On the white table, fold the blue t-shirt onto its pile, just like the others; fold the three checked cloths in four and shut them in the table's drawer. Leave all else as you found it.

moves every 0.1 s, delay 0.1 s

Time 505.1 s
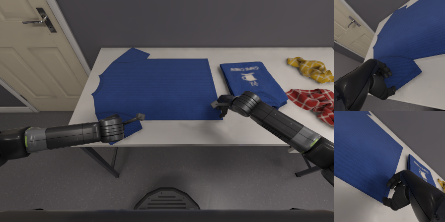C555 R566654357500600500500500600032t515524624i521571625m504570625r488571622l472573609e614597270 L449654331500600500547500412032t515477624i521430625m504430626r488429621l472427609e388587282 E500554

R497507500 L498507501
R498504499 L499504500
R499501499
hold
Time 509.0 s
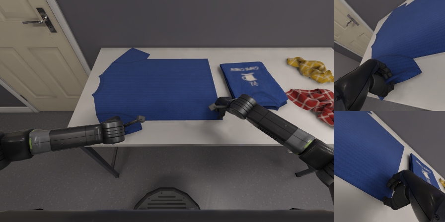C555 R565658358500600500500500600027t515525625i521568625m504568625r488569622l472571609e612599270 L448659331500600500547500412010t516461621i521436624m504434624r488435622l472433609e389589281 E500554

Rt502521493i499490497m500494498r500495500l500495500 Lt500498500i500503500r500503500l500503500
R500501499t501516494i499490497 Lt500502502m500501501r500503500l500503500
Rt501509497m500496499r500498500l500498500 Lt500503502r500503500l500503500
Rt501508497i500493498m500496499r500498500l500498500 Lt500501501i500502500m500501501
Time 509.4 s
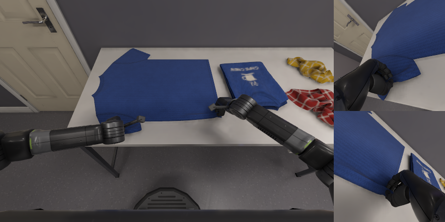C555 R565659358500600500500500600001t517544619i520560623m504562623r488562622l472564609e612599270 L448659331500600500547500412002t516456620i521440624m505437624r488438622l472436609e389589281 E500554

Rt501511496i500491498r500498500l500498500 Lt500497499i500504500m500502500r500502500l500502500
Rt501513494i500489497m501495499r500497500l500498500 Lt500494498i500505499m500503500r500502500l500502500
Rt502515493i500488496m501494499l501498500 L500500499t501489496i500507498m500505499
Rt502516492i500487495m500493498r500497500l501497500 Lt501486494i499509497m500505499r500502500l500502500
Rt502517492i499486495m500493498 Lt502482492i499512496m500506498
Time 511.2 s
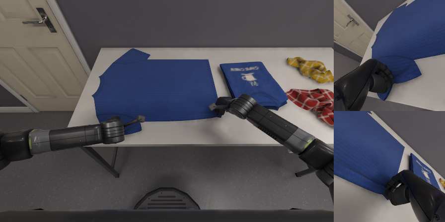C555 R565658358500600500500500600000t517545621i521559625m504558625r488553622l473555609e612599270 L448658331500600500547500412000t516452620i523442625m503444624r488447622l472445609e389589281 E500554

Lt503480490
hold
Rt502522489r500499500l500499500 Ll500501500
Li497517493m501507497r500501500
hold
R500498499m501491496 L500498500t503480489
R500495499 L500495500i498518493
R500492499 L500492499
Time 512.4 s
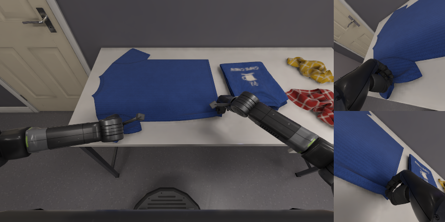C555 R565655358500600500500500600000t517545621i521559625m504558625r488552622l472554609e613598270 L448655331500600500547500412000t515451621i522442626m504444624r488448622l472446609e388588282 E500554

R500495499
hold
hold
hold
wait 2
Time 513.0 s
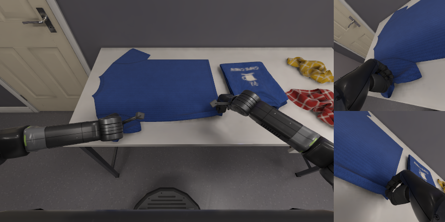C555 R565653358500600500500500600000t517545621i521559625m504558625r488552622l472554609e613597271 L448653331500600500547500412000t515451621i522443626m504444625r488448622l472447609e388587282 E500554

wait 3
R500499497 L500500497
R500499488 L499500487500501500500
R500499477 L499500476500502500500
R500499470e514494483 L499499470500503500500
R499500469 L499499469500503500500
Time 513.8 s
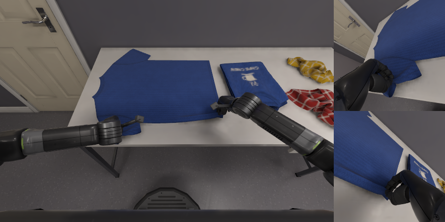C555 R565653353500600500500500600000t517545621i521559625m504558625r488552622l472554609e615597267 L448653326500600499546499411000t515451621i522443626m504444625r488448622l472447609e386587280 E500554

R500501469 L499500469
R500500470 L499501470500502500500e494500490
R500500471 L499501471500503500500
R499500471 L499500471500504500500
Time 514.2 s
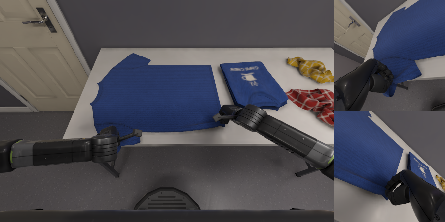C555 R565653341500600500500500600000t517545621i521559625m504558625r488552622l472554609e620595261 L448654315500600500543500410000t515451621i522443626m504444625r488449622l472447609e383588275 E500554

R500501470 L499500469500503500500
R500500472 L499500472500503500500
R500500482 L500500482
R500499493 L500500493
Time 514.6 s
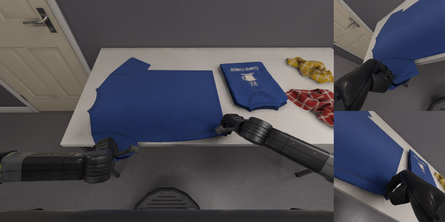C554 R565654330500600500500500600000t517545621i521559625m504558625r488552622l472554609e624592254 L448654303500600500538500408000t515451621i522443626m504444625r488449622l472447609e381588271 E500554

hold
hold
hold
hold
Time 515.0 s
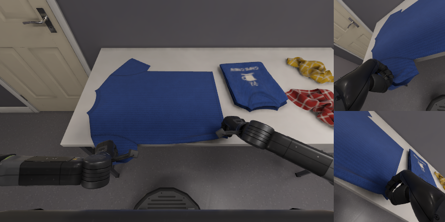C555 R565654328500600500500500600000t517545621i521559625m504558625r488552622l472554609e625591253 L448654301500600500538500407000t515451620i522443625m504444625r488449622l472447609e380588270 E500554

hold
R499500500 L499500501
hold
hold
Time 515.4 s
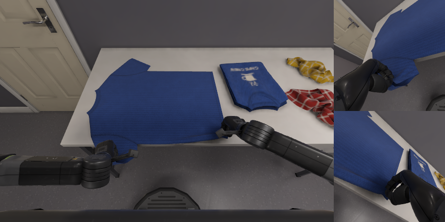C554 R565654328500600500500500600000t517545621i521559625m504558625r488552622l472554609e625592253 L448654301500600500538500407000t515451620i522443625m504444625r488449622l472447609e380588270 E500554

R500500500
hold
hold
Lt504480489
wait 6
Li497518492
hold
hold
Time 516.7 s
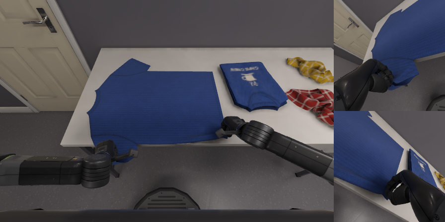C554 R565654328500600500500500600000t517545621i521559625m504558625r488552622l472554609e625592253 L448654301500600500538500407000t514451620i521443625m504444625r488449622l472447609e380588270 E500554

hold
hold
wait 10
R500496501 L500486505500503500500
R500492501 L500473510500506500500e493483505
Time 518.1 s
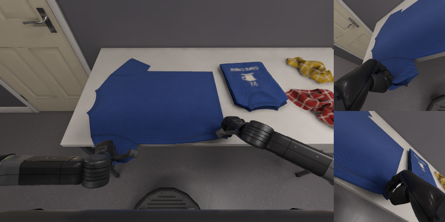C554 R565654328500600500500500600000t517545621i521559625m504558625r488552622l472554609e625592253 L448654301500600500538500407000t513451621i519442626m504444625r488449622l472447609e380588270 E500554

R500489503 L500466514500508500500e492478507
R500489504 L500468515500508500500e492479505
R500489505 L499469517500507500500e493480503
R500488506 L500469519500507500500e494480504
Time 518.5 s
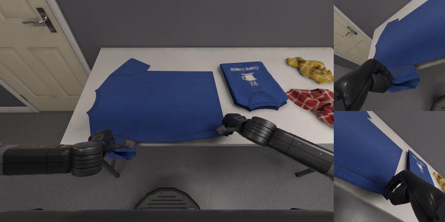C554 R565650329500600500500500600000t517545621i521559625m504558625r488552622l472554609e625591254 L448641307500600500527500404000t513451621i518442626m504444625r488449622l472447609e377581272 E500554

R499489508 L500471522500506500500
R500489510 L500473524500506500500
R500491510 L499477526500506500500
R500491511 L499478527500506500500
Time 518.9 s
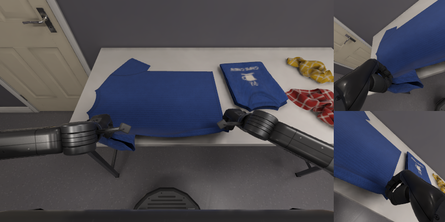C555 R565646332500600500500500600000t517545621i521559625m504558625r488552622l472554609e625590256 L448630316500600500519500402000t513451621i518442626m504444625r488449622l472447609e375573273 E500554

R499492511 L499480529500506500500
R500492512 L500483531500506500500
R500494512 L500486532500506500500
R500495512 L500488533500506500500e503491509
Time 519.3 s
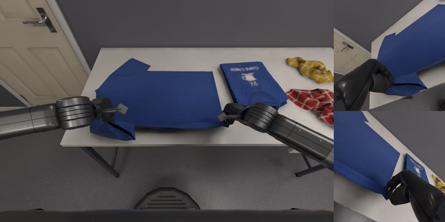C555 R565643337500600500500500600000t517545621i521559625m504558625r488552622l472554609e624590259 L448622328500600499510499401000t513451621i518442626m504444625r488449622l472447609e375569276 E500554

R500496512 L500491533501506500500e504491510
R500497513 L500493534501506500500
R500498513 L500497534500505500500
R500499513 L499498535500505500500
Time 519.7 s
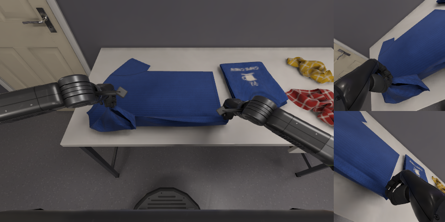C555 R565642342500600500500500600000t517545621i521559625m504558625r488552622l472554609e622591262 L448619342500600500502500400000t513452621i518442626m504444625r488449622l472447609e377566280 E500554

R499500513 L499502534501506500500
R499501513 L499504534501506500500
R500502512 L500507533501506499500
R500503512 L500509532501506499500
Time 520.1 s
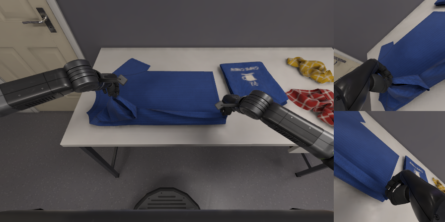C555 R565642348500600500500500600000t517545621i521559625m504558625r488552622l472554609e620592265 L447621356500600499494499400000t513452621i518442626m504444625r488449622l472447609e381566285 E500554

R500504511 L499512530500506500500
R500505511e495501508 L500515530500506500500
R500506510 L500518528501506500500
R500506510 L500520527501506500500e514506512
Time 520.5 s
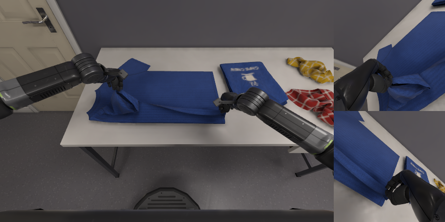C555 R565645352500600500500500600000t517545621i521559625m504558625r488552622l472554609e618594268 L447626369500600499485499401000t513452621i518442626m504444625r488449622l472447609e386568290 E500554

R500508509 L499522525501505500500e515505513
R500508508 L499520523501505500500e515506512
R500504505 L500513514
hold
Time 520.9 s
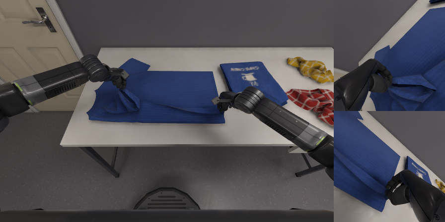C555 R565648356500600500500500600000t517545621i521559625m504558625r488552622l472554609e615595270 L447635379500600500478500402000t513452621i518442626m504444625r488449622l472447609e392571295 E500554

hold
R500499498
hold
hold
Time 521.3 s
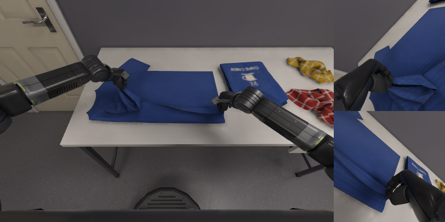C555 R565648356500600500500500600000t517545621i521559625m504558625r488552622l472554609e615595270 L447635380500600500478500403000t513452621i518442626m504444625r488449622l472447609e393571296 E500554

hold
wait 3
R500500500 L499506504500503500500
R500503502 L499513508500505500500
R499504503 L500517511500506500500
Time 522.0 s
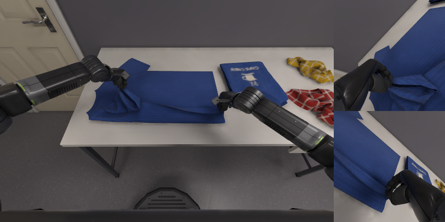C555 R565648357500600500500500600000t517545621i521559625m504558625r488552622l472554609e615595270 L447636380500600500477500403000t513452621i518442626m504444625r488449622l472447609e393572296 E500554

R499504503 L501516511500506500500
R500504502 L500516510500506500500
R500504501 L500516509500505500500
R500505501 L500517508501505500500
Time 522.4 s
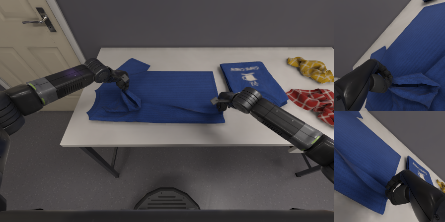C555 R565650358500600500500500600000t517545621i521559625m504558625r488552622l472554609e614596271 L447644385500600499468499405000t513452621i518442626m504444625r488449622l472447609e398575298 E500554

R500505501 L499517508501505500500
R500506501 L499518507500505500500
R499505501 L500516506500504500500
L500510503
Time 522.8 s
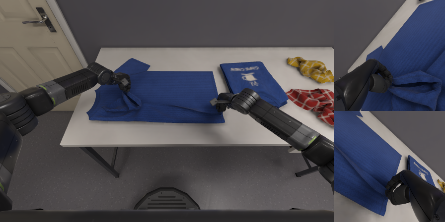C555 R565653359500600500500500600000t517545621i521559625m504558625r488552622l472554609e613597271 L447651389500600499462499408000t513452621i518442626m504444625r488449622l472447609e404579300 E500554

R500500500
L499500499
hold
hold
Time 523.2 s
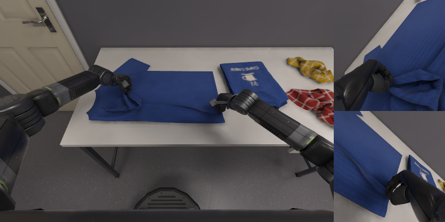C555 R565654359500600500500500600000t517545621i521559625m504558625r488552622l472554609e612598271 L447654390500600500460500408000t513452621i518442626m504444625r488449622l472447609e406580301 E500554

hold
hold
L500498498
hold
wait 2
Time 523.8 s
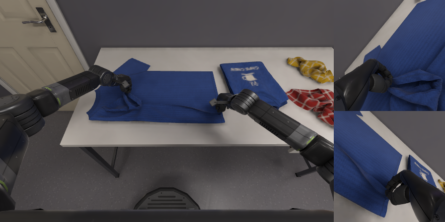C555 R565654359500600500500500600000t517545621i521559625m504558625r488552622l472554609e612598271 L447654390500600500460500408000t513452621i518442626m504444625r488449622l472447609e406580301 E500554

R500499500 L500499500
R500499501t500513494i499487495m500494497r499502500l500502500 L500498501t504487494i502514495m501506497r500498500l500498500
R500498502t499499500i500495498m500499499r500506500l500506500 L500498502t503504501i502504498m501500499r500493500l500494500
R499498502t498489503i500501500m500502500r500508500l500506500 L500498502t502512503i502500499m500498500l500494500
R499498502t498485503i500504500m500506500r500508500l499509500 L501498501t501519504i500494500m500493500r500490500l499490500
